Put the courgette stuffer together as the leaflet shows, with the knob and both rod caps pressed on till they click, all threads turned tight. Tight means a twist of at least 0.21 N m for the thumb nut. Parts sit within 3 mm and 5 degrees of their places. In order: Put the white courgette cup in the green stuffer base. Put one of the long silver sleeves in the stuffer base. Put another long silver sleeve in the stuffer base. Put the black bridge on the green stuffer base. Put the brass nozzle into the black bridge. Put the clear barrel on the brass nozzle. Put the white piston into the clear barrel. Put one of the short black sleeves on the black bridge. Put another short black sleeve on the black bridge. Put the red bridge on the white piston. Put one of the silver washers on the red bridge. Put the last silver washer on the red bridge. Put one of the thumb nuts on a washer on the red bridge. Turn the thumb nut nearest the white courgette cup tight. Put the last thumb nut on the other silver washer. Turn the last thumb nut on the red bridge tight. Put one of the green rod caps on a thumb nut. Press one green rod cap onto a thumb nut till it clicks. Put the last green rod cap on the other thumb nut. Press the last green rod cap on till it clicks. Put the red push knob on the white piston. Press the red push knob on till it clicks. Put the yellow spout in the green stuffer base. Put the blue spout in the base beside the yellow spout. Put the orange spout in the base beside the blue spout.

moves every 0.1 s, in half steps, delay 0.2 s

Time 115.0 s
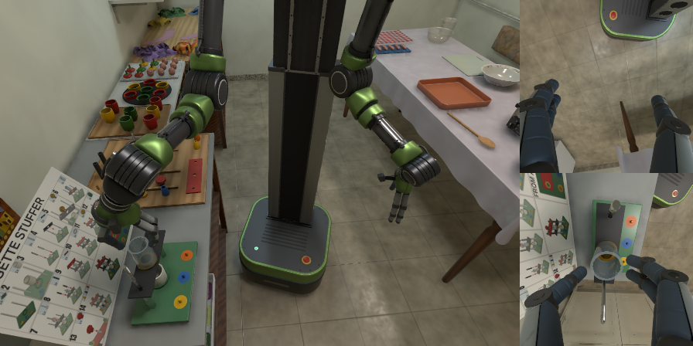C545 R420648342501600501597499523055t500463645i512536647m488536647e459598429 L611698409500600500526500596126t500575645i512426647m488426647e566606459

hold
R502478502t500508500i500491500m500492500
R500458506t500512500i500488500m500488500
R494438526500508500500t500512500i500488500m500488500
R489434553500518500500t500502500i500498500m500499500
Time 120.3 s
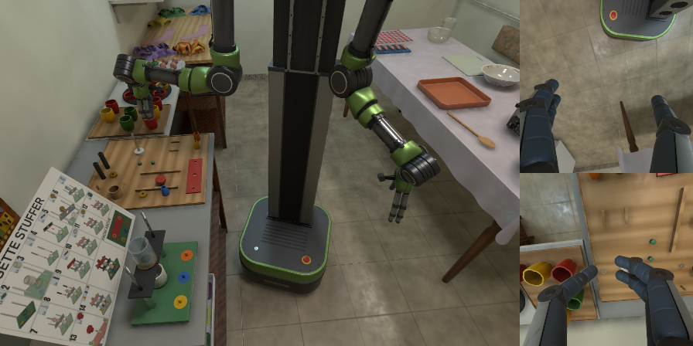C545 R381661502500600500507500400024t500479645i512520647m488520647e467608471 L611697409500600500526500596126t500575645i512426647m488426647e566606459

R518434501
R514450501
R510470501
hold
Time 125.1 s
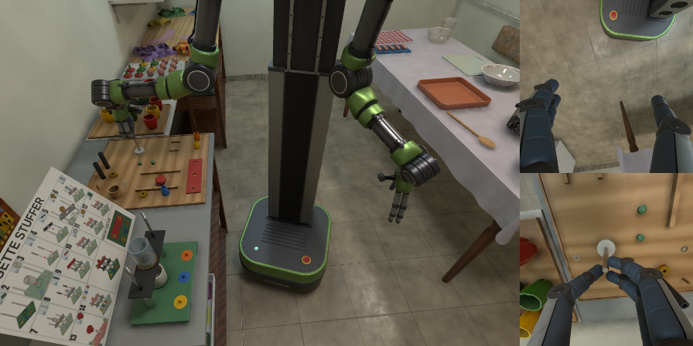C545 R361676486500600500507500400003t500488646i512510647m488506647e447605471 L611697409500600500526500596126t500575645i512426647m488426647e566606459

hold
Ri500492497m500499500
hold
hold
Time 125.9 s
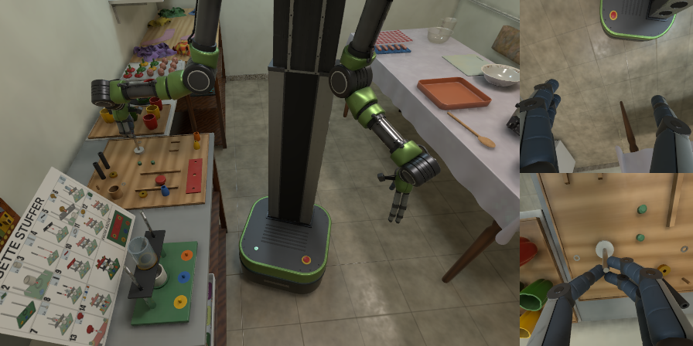C545 R361676486500600500507500400000t500490645i512509647m488503645e447605471 L611697409500600500526500596126t500575645i512426647m488426647e566606459

R510428408500466500500
R513430389500462498500
R516434379500460498500
R520438375498460498500
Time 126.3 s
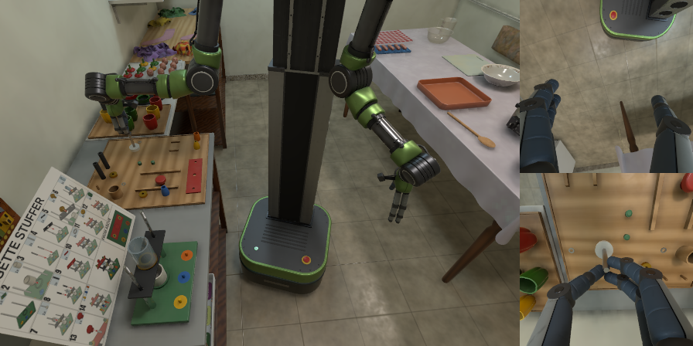C545 R361666478500600500517500402000t500490645i512510647m488503645e450606469 L611697409500600500526500596126t500575645i512426647m488426647e566606459

R524442373498458500500
R526444373498458500500
R530446372498458498500
R532446372498458498500
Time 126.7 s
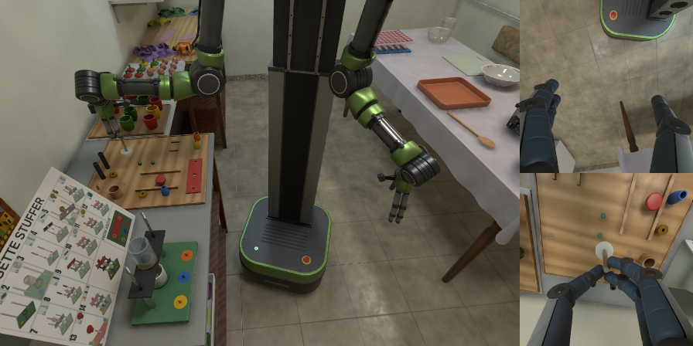C545 R364656458501600500539500408000t500490645i512510647m488503645e453606466 L611697409500600500526500596126t500575645i512426647m488426647e566606459

R536446372498460498500
R538448374498460498500
R542450374498460500500
R544450377498458500500
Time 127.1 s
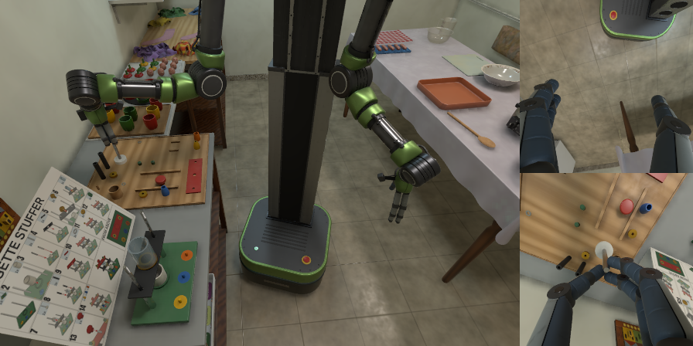C545 R369647437501600500560500420000t500490645i512510647m488503645e454606462 L611697409500600500526500596126t500575645i512426647m488426647e566606459

R546450377498458500500
R550450377498458498500
R552452377498460498500
R554452377498460498500
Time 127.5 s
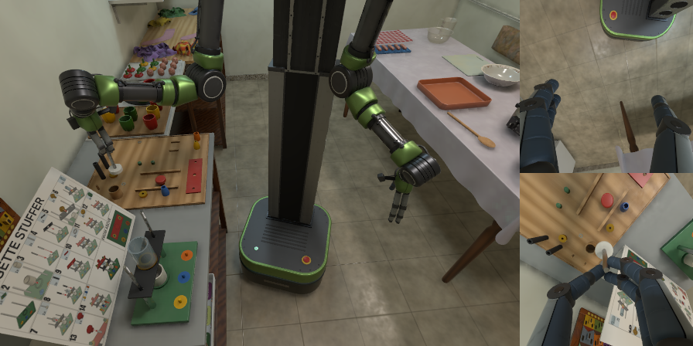C545 R376638414501600501578499438000t500490645i512510647m488503645e452605456 L611697409500600500526500596126t500575645i512426647m488426647e566606459

R558454379498458498500
R560454380498458498500
R564456382500458498500
R566458382500460500500
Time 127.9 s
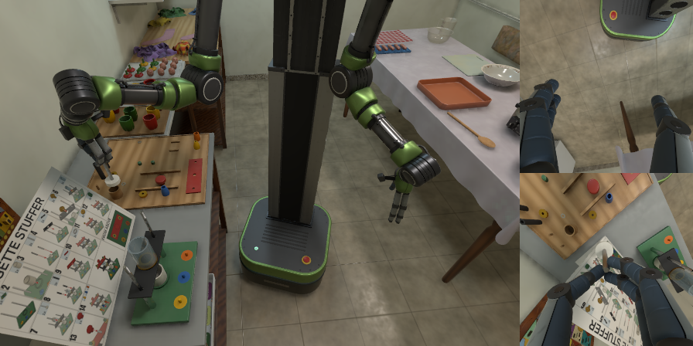C545 R384632396502600501589499455000t500490645i512510647m488503645e451604450 L611697409500600500526500596126t500575645i512426647m488426647e566606459

R568458384498460500500
R572458384498458498500
R575462387498458498500
R577464387498458498500
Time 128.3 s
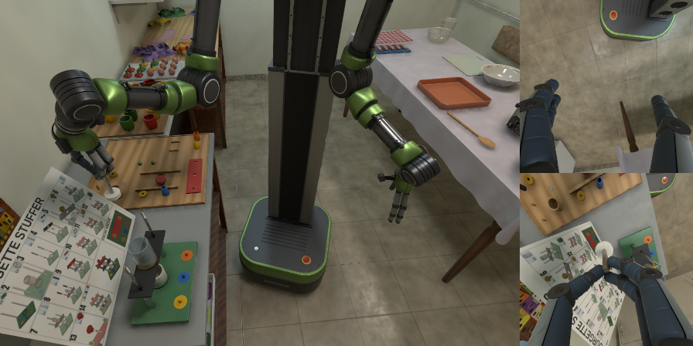C545 R395624374502600501598498480000t500490645i512510647m488503645e451600438 L611697409500600500526500596126t500575645i512426647m488426647e566606459

R581468389498460498500
R583472391498460500500
R583482401498462500500
R576496415498466500500t500504499i500491496
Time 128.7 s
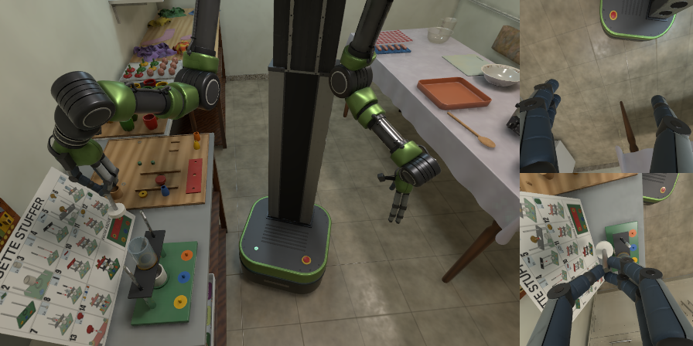C545 R406619357503600502600497500000t500490645i512510647m488503645e453597430 L611697409500600500526500596126t500575645i512426647m488426647e566606459

R556514441498474498500
R532528468498484498500
R515526487
hold
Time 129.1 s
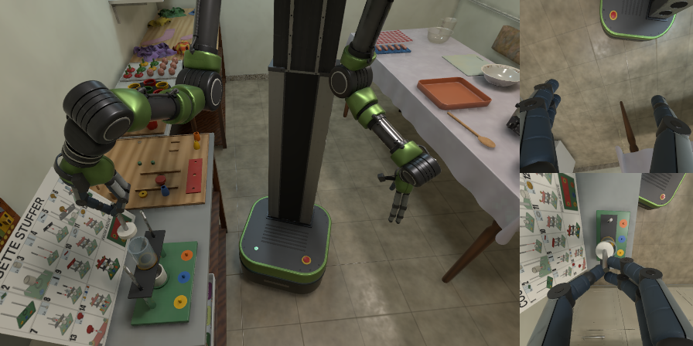C545 R418618342502600502598497520000t500490645i512509647m488503645e456593422 L611698409500600500526500596126t500575645i512426647m488426647e566606459

hold
hold
hold
hold
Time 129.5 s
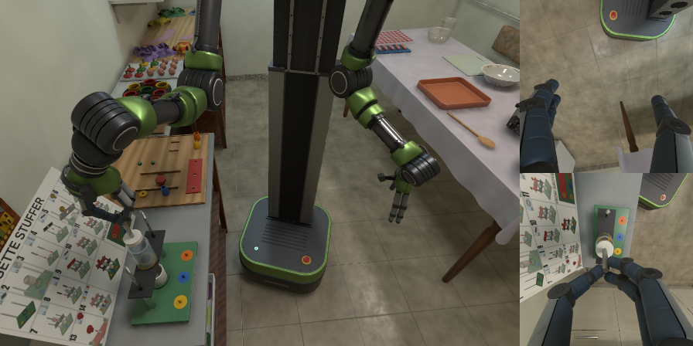C545 R420622340503600502597497523000t500490645i512509647m488503645e457594422 L611697409500600500526500596126t500575645i512426647m488426647e566606459

hold
R500498504
R498496506
hold
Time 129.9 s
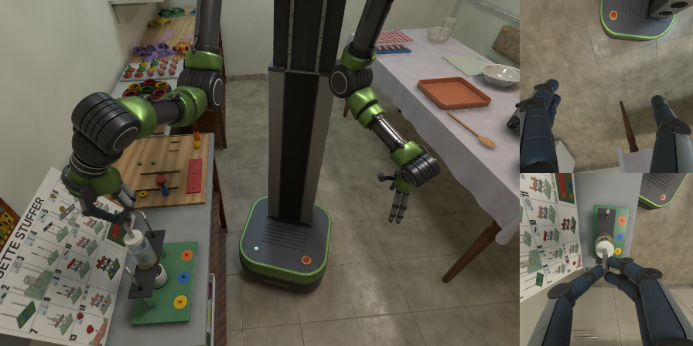C545 R420622340503600501597497523000t500490645i512509647m488503645e457594422 L611698409500600500526500596126t500575645i512426647m488426647e566606459

hold
hold
hold
R502514502
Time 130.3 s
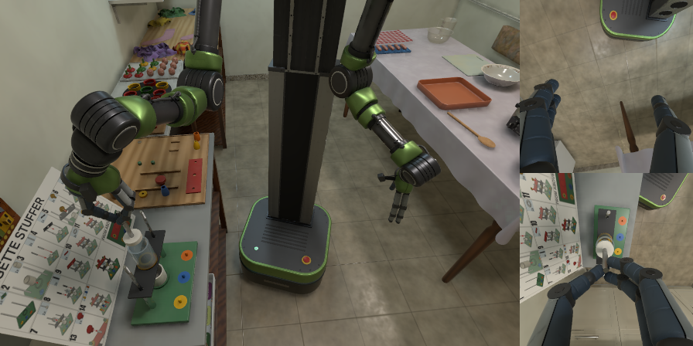C545 R420622341503600501597497523000t500490645i512509647m488503645e457594423 L611698409500600500526500596126t500575645i512426647m488426647e566606459

R504526502502500502500
R504534502
R502530500
R502524502
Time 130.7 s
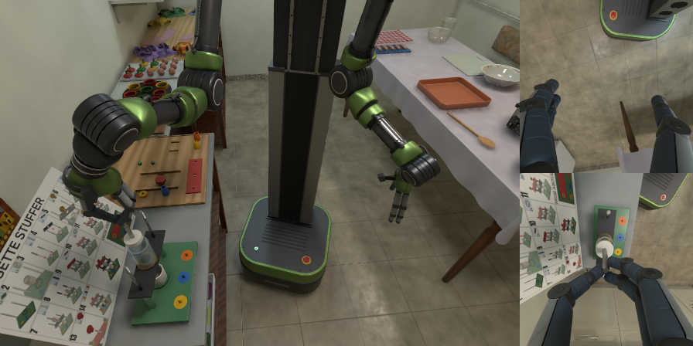C545 R420623341503600502597497523000t500490645i512509647m488503645e457594423 L611698409500600500526500596126t500575645i512426647m488426647e566606459

R502520502
hold
R500506502
hold
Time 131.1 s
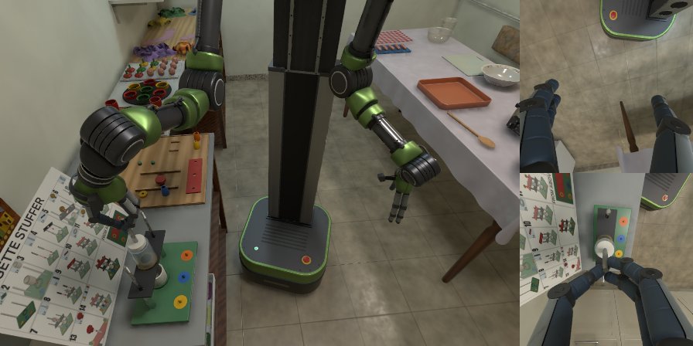C545 R420628341502600502597497523000t500490645i512509647m488503645e457595424 L611698409500600500526500596126t500575645i512426647m488426647e566606459

hold
hold
R500514504
R500530504
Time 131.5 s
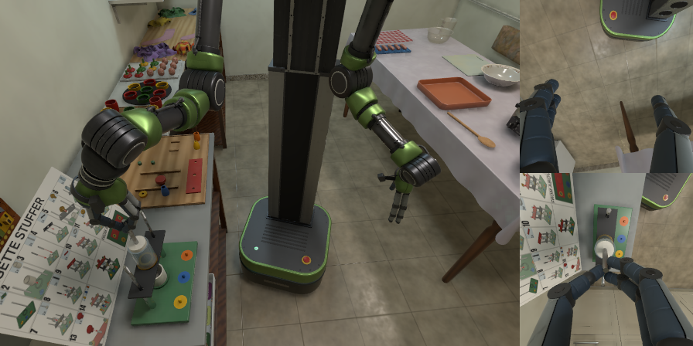C545 R420629340502600502597497523000t500490645i512509647m488503645e457595424 L611698409500600500526500596126t500575645i512426647m488426647e566606459

R500550504
R502562502
R502560502
R502550502
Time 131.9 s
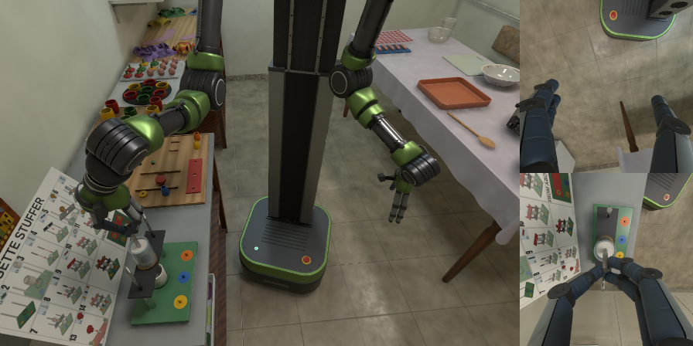C545 R420635341502600503597497523000t500490645i512509647m488503645e458595425 L611698409500600500526500596126t500575645i512426647m488426647e566606459

R500536502
R500526502
hold
hold
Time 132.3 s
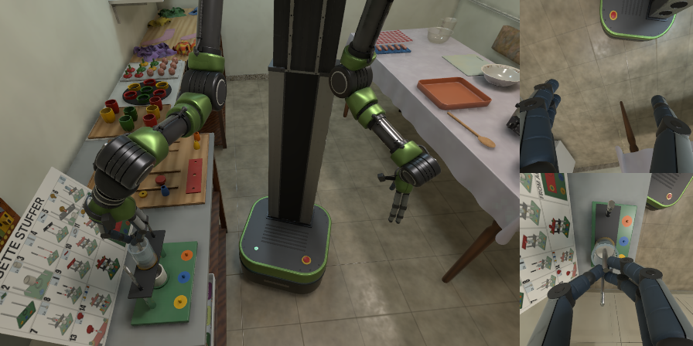C545 R420643341502600503597497523000t500490645i512509647m488503645e458596426 L611698409500600500526500596126t500575645i512426647m488426647e566606459

hold
R502500504
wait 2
Rt500502499i500496499
R500500502t500499500i500500501
Rt500498500i500502500m500502500
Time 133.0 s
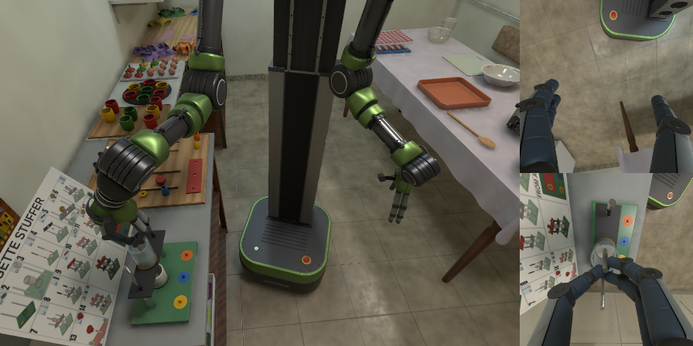C545 R420644341502600502597497523000t500490645i512509647m488503645e458596427 L611698409500600500526500596126t500575645i512426647m488426647e566606459

Rt500497500i500503499m500503500
Rt500496500i500504499m500505500
Rt500495500i500505500m500508501
Rt500497500m500508501
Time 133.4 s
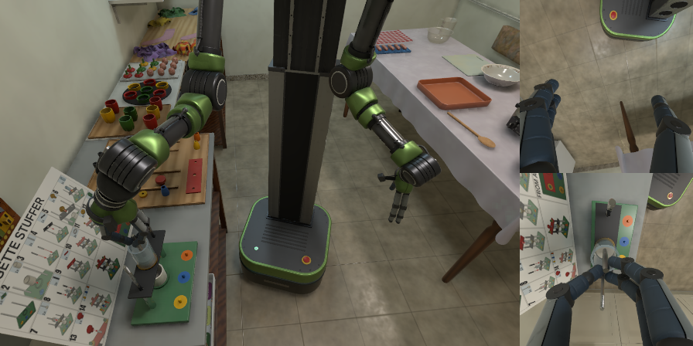C545 R420644341502600502597497523003t500488645i512511647m488505645e458596427 L611698409500600500526500596126t500575645i512426647m488426647e566606459

Ri500502500m500506501
Rm500504501
hold
hold
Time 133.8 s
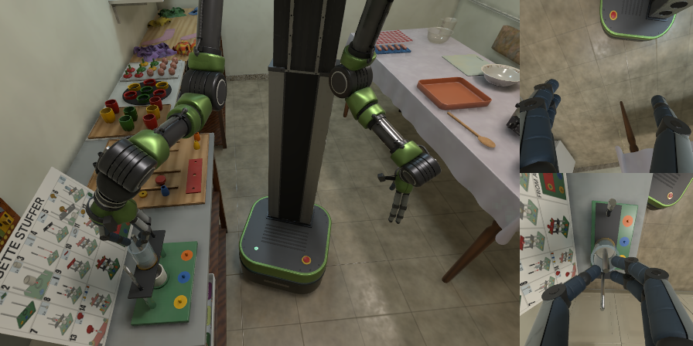C545 R420644341502600502597497523013t500483645i512515647m488513646e458596427 L611698409500600500526500596126t500575645i512426647m488426647e566606459

R500480502t500492500i500508500m500510501
R498460506
R484444523500502500500t500493500i500507500m500508500
R465444546500506500500
R445460575500510500500
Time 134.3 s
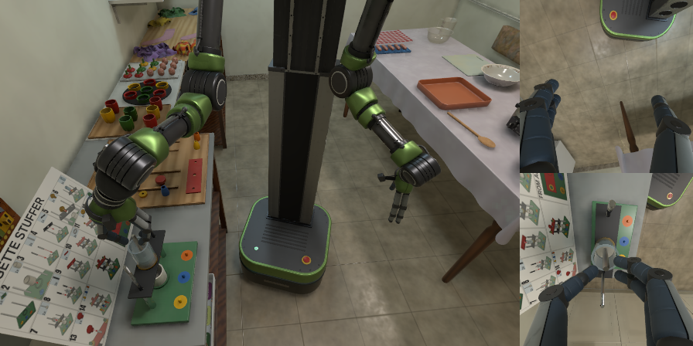C545 R420642341502600502597497523025t500478645i512520647m488521647e458596427 L611698409500600500526500596126t500575645i512426647m488426647e566606459

R428480596500514500500
R419498607500514500500
R417508611500514502500
R417514611500514502500
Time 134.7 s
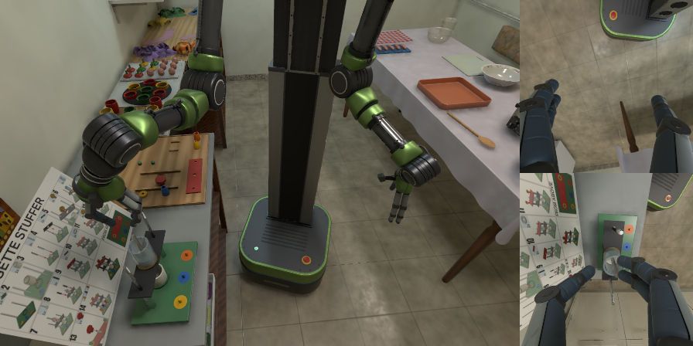C545 R413635350502600502598497518031t500475645i512523647m488524646e456599432 L611698409500600500526500596126t500575645i512426647m488426647e566606459

R417518611500514502500
R417520611500514502500
R417522611500516502500
R417524611500516502500
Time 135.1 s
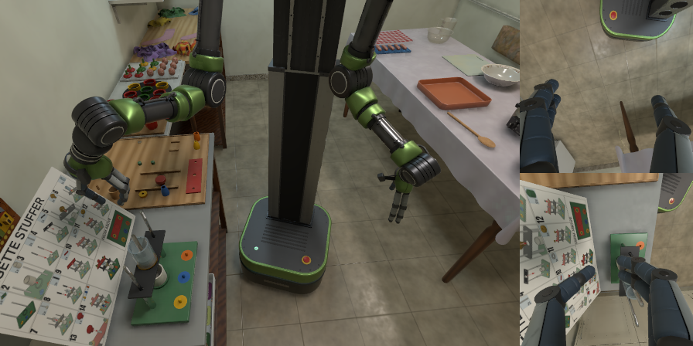C545 R399637368502600501599498511031t500475645i512524647m488524646e455603443 L611697409500600500526500596126t500575645i512426647m488426647e566606459

R419526611500514500500
R419526611500514502500
R419528611500514502500
R419530609500514502500
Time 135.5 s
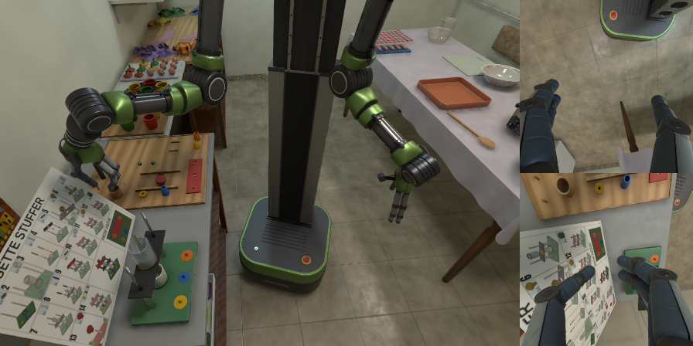C545 R385641386502600501600498502031t500475645i512524647m488524646e454605451 L611697409500600500526500596126t500575645i512426647m488426647e566606459

R417530609500514502500
R417532609500514502500
R419532609500516502500
R419534609502516502500
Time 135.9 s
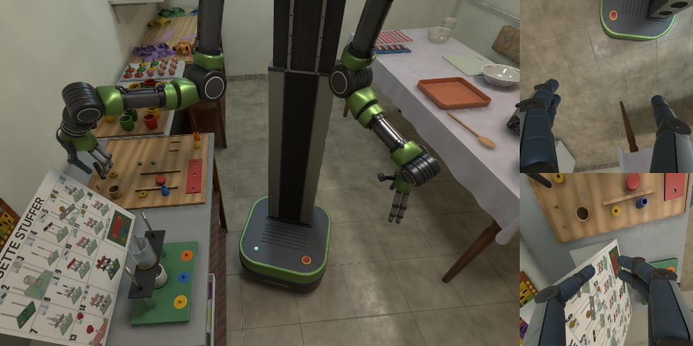C545 R371646403502600500600498494031t500475645i512524647m488524646e453606457 L611697409500600500526500596126t500575645i512426647m488426647e566606459

R419534607502516502500
R421538607500514502500
R421540607500514502500
R423546607500514502500
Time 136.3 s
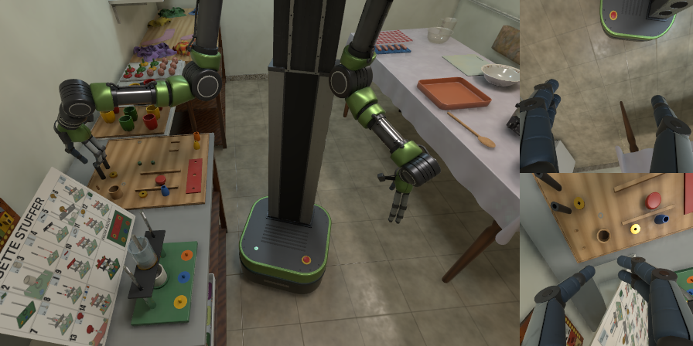C545 R358652421501600500599499486031t500475645i512524647m488524646e449605460 L611697409500600500526500596126t500575645i512426647m488426647e566606459

R423548603500514502500
R432554594500514502500
R443556580500512502500
R462556554500510502500
